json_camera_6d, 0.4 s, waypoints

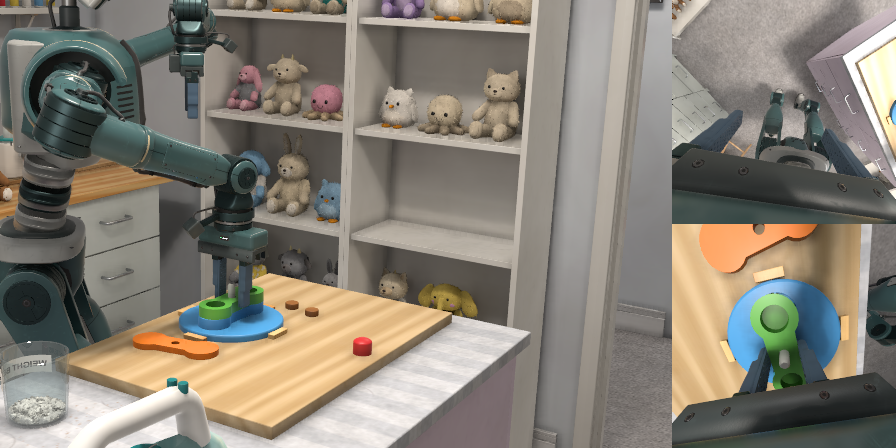R -174 122 1627, -4 97 24, -86 -16 48, 38. L -305 -243 2049, -3 97 24, 19 24 -95, 110. Base. Camera 585, 3 -97 -24
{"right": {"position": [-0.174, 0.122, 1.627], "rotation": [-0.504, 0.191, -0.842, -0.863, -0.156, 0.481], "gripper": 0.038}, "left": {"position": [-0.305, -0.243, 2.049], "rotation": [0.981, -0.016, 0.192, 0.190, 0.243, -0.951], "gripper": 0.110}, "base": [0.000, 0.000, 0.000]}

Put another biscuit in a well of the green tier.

{"right": {"position": [-0.174, 0.121, 1.627], "rotation": [-0.505, 0.191, -0.842, -0.862, -0.157, 0.481], "gripper": 0.048}, "left": {"position": [-0.305, -0.243, 2.049], "rotation": [0.981, -0.016, 0.192, 0.190, 0.243, -0.951], "gripper": 0.110}, "base": [0.000, 0.000, 0.000]}
